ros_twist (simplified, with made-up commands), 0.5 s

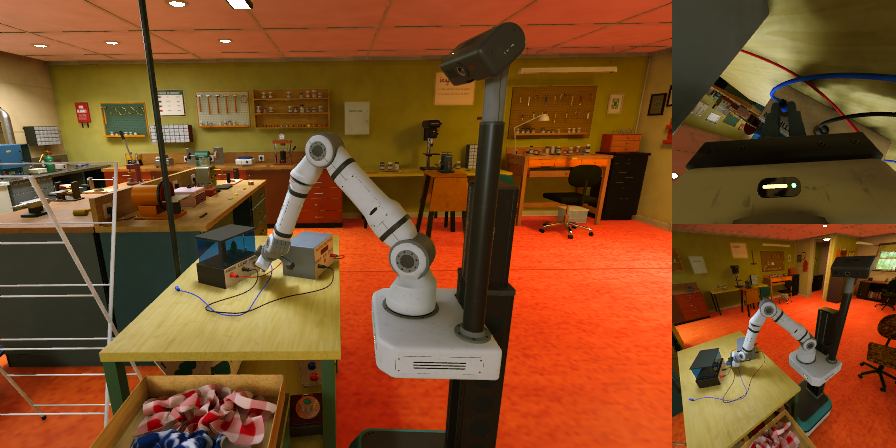R 598 -327 54, 49 -66 -57, 33 75 -58, 11. Base. Camera 224 998 569, 5 -96 -26, -100 -5 -1

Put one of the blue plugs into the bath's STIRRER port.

twist: {linear: {x: 0.015, y: -0.006, z: 0.000}, angular: {x: 0.00, y: 0.00, z: 0.00}}
gripper: {position: 0.000}
cmd_vel: {linear: {x: 0.000, y: 0.000}, angular: {z: 0.000}}
